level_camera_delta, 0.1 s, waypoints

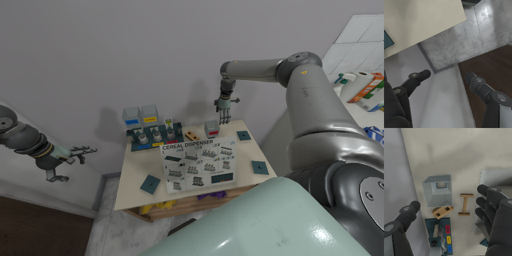R 186 571 613, 0 100 0, 21 0 -98, 99, tips 0 -59 145, 23 57 147, 0 57 147, -23 57 147. L -511 532 234, 0 100 0, -30 0 -95, 60, tips 0 40 145, 23 -103 129, 0 -38 147, -23 -102 129. Base. Head -25 48. Camera 810, 0 75 67, 100 0 0

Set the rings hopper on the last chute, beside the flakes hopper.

R497501501500500500501t500500500i500501500m500501500r500501500 L500500500500500499501t500500500i500501501m500500500r500500501 B500500500 E501500
